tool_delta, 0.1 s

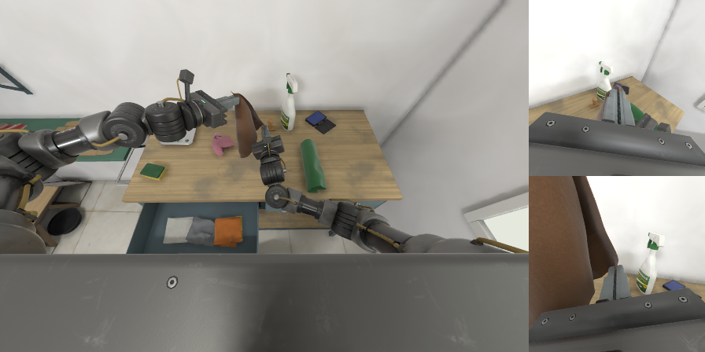R 2 505 521, -12 0 99, 94 -33 12, 2. L -91 338 472, 66 23 71, 73 3 -68, 2. Base. Head 0 59. Camera 1571, 0 86 52, 100 0 0

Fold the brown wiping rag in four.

R501500494503498496498 L496499494481495505498
